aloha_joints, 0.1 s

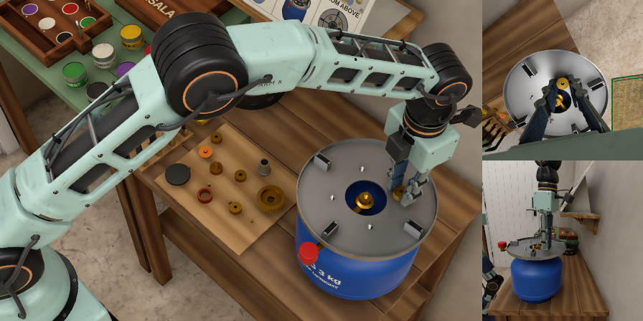R joints 21 49 -5 70 4 62 -13, 597 -244 245, 0 0 -100, -22 -97 0, 24. Torso joints 390. Camera -5 -518 1214, 38 43 -82, 73 -68 -2
[0.362, 0.847, -0.079, 1.214, 0.067, 1.082, -0.221, 0.17, 0.390]

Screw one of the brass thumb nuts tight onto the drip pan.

[0.299, 0.855, -0.190, 1.214, 0.161, 1.086, 0.229, 0.00, 0.390]
